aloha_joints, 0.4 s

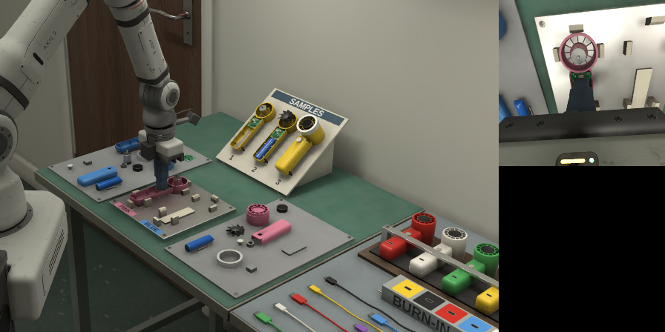R joints 35 45 113 0 22 13, 453 -277 37, 0 0 -100, -75 -66 0, 0. Torso joints 549. Base. Camera -1230 -451 942, 89 -1 -45, 0 -100 2
[0.614, 0.783, 1.981, -0.002, 0.378, 0.234, 0.00, 0.549, 0.000, 0.000, 0.000]

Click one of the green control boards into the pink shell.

[0.715, 0.701, 2.000, -0.002, 0.441, 0.133, 0.36, 0.550, 0.000, 0.000, 0.000]
